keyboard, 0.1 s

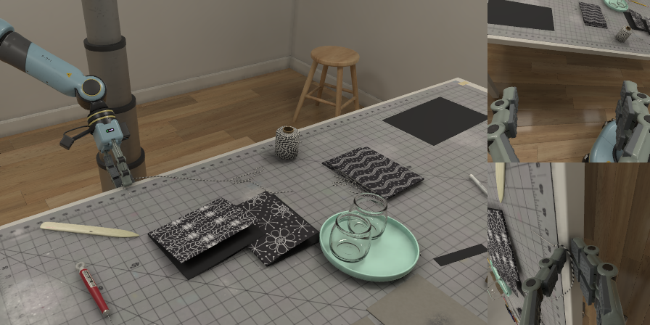R -254 636 885, 40 70 -59, -39 71 59, 8. L 213 372 1601, 27 53 -80, -87 -22 -44, 104. Camera 635, 1 54 84, 100 -2 0

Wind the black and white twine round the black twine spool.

R> a1 r1 w1 x7
